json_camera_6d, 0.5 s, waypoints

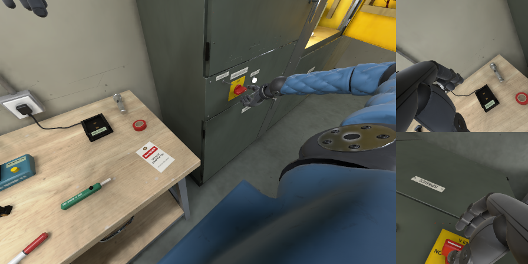R 257 -205 777, -37 -57 73, 5 78 63, 34, tips 17 22 124, 26 72 125, 6 72 125, -15 73 121. L -280 -221 257, 0 69 72, 65 55 -53, 96, tips 17 13 122, 29 -106 123, 6 -107 125, -18 -107 121. Camera 514, 0 -69 -72
{"right": {"position": [0.257, -0.205, 0.777], "rotation": [0.927, -0.273, 0.256, 0.055, 0.776, 0.628], "gripper": 0.034, "thumb": [0.017, 0.022, 0.124], "index": [0.026, 0.072, 0.125], "middle": [0.006, 0.072, 0.125], "ring": [-0.015, 0.073, 0.121]}, "left": {"position": [-0.280, -0.221, 0.257], "rotation": [0.762, -0.468, 0.448, 0.648, 0.551, -0.526], "gripper": 0.096, "thumb": [0.017, 0.013, 0.122], "index": [0.029, -0.106, 0.123], "middle": [0.006, -0.107, 0.125], "ring": [-0.018, -0.107, 0.121]}}

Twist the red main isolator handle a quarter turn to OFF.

{"right": {"position": [0.237, -0.222, 0.794], "rotation": [0.925, -0.278, 0.259, 0.057, 0.776, 0.628], "gripper": 0.034, "thumb": [0.017, 0.021, 0.124], "index": [0.026, 0.072, 0.125], "middle": [0.006, 0.072, 0.125], "ring": [-0.015, 0.073, 0.121]}, "left": {"position": [-0.280, -0.221, 0.257], "rotation": [0.762, -0.469, 0.447, 0.648, 0.551, -0.526], "gripper": 0.096, "thumb": [0.017, 0.013, 0.122], "index": [0.029, -0.106, 0.123], "middle": [0.006, -0.107, 0.125], "ring": [-0.018, -0.107, 0.121]}}
